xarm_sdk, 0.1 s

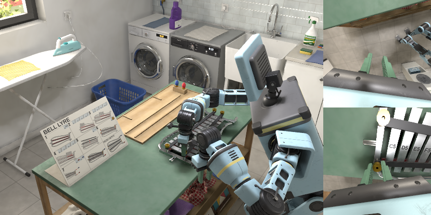R 512 68 70, 0 -1 -100, -12 -99 1, 23. L 399 388 197, 1 -1 -100, -80 -59 0, 29. Base. Camera 408 1421 1145, 14 -85 -51, -99 -16 0
right.set_servo_cartesian([512.3, 68.0, 69.9, 179.6, -0.1, -7.1])
right.set_gripper_position(181)
left.set_servo_cartesian([399.4, 388.3, 197.2, -180.0, -0.6, -53.5])
left.set_gripper_position(225)
base.move(0.0, 0.0, 0.0)

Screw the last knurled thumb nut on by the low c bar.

right.set_servo_cartesian([511.4, 67.8, 67.3, 179.6, 0.0, -7.1])
right.set_gripper_position(136)
left.set_servo_cartesian([399.2, 388.3, 197.3, -179.9, -0.6, -53.5])
base.move(-0.2, -0.1, 0.0)
